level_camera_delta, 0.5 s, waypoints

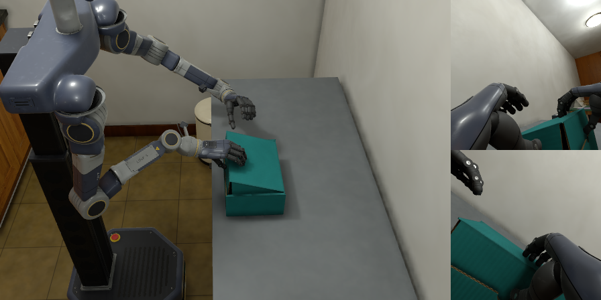R 21 1101 1097, 53 85 3, 85 -53 4, 58, tips 15 10 125, 21 83 126, 4 83 125, -13 80 122, -28 80 109. L 44 1071 1275, 11 37 -92, -54 80 26, 59, tips 15 -10 124, 21 -84 125, 4 -84 125, -13 -85 121, -27 -86 109. Base. Camera 2044, 0 69 72, 100 0 0

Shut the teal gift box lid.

R496500500499500506505t500497500i500502500m500503500r500503500l500503500 L499501500500500500501t501499500i500501500m500501500r500502500l500500500 B500500500
